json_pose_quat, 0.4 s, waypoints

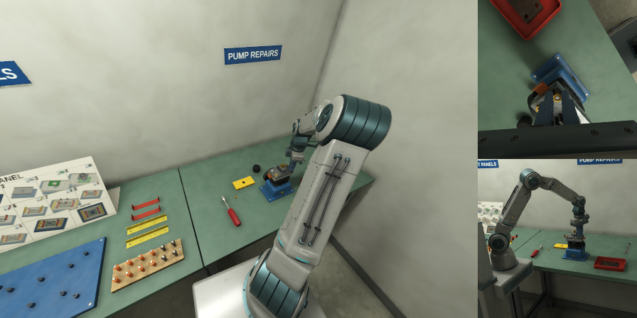R 448 -322 175, 0 0 -100, -88 48 0, 12. Base. Head -20 41. Camera 2 121 728, 71 -26 -66, -35 -94 0
{"arm": {"position": [0.448, -0.322, 0.175], "rotation": [0.001, -0.511, 0.859, 0.001], "gripper": 0.012}, "base": [0.000, 0.000, 0.000], "head": [-0.354, 0.715]}

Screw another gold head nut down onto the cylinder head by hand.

{"arm": {"position": [0.449, -0.323, 0.174], "rotation": [-0.002, -0.046, 0.999, 0.003], "gripper": 0.000}}
